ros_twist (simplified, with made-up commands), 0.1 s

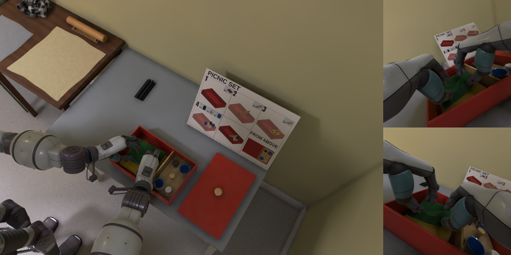R 567 -428 60, 37 30 -88, 91 10 41, 24, tips 21 36 153, 30 80 155, 6 80 155. L 560 -351 65, 34 -34 -88, -90 17 -41, 25, tips 21 -35 153, 30 -80 155, 6 -81 154. Base. Camera 281 -810 1287, 38 23 -90, 54 -84 1

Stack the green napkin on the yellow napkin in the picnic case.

right_twist: {linear: {x: -0.013, y: 0.003, z: 0.022}, angular: {x: 0.00, y: 0.00, z: 0.00}}
right_gripper: {position: 0.025}
right_thumb: {thumb_x: 0.000, thumb_y: 0.000, thumb_z: 0.000}
right_index: {index_x: 0.000, index_y: 0.000, index_z: 0.000}
right_middle: {middle_x: 0.000, middle_y: 0.000, middle_z: 0.000}
left_twist: {linear: {x: -0.014, y: 0.003, z: 0.020}, angular: {x: 0.00, y: 0.00, z: 0.00}}
left_gripper: {position: 0.025}
left_thumb: {thumb_x: 0.000, thumb_y: 0.000, thumb_z: 0.000}
left_index: {index_x: 0.000, index_y: 0.000, index_z: 0.000}
left_middle: {middle_x: 0.000, middle_y: 0.000, middle_z: 0.000}
cmd_vel: {linear: {x: 0.000, y: 0.000}, angular: {z: 0.00}}
